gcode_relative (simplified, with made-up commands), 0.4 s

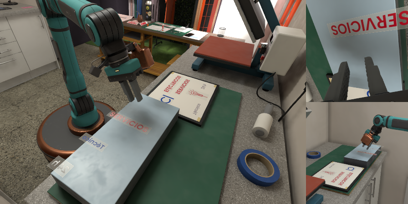R 538 -371 140, 40 -14 -91, -85 31 -42, 26. Camera 652 -794 474, -9 77 -63, 99 16 5

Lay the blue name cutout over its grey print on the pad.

G91 G1 X-94.8 Y-61.1 Z-4.7 A-3.6 B-9.5 C0.1 S25.6
